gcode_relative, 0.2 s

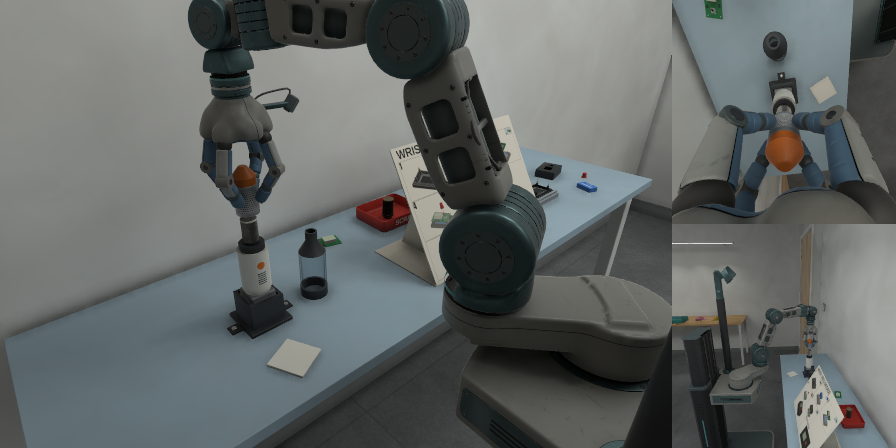R 543 285 1026, 0 0 -100, -63 78 0, 34, tips 0 -27 157, 28 0 157, 0 26 157, -26 0 157. Camera -111 568 1322, 72 -52 -46, -59 -80 -3

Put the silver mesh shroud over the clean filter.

G91 G1 X1.0 Y0.6 Z-7.8 A0.0 B0.0 C0.0 S19.8
